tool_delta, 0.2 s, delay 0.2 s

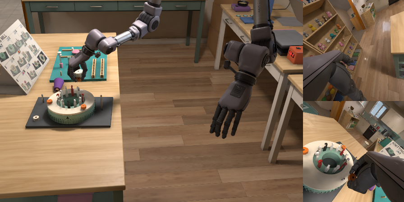R -342 811 1427, 0 100 0, -95 0 -32, 18, tips 15 29 124, 22 62 126, 5 62 126, -12 42 56, -28 39 51. L 249 620 831, 0 100 0, 62 0 78, 96, tips 15 12 123, 26 -105 124, 5 -106 125, -16 -106 122, -40 -102 103. Base. Camera 947, 2 55 84, 100 -3 0

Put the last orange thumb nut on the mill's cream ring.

R511504524500500496486t501514496i499492497m500494497r500500500l500500500 L500500500500500500500t500500500i500500500 B500500500
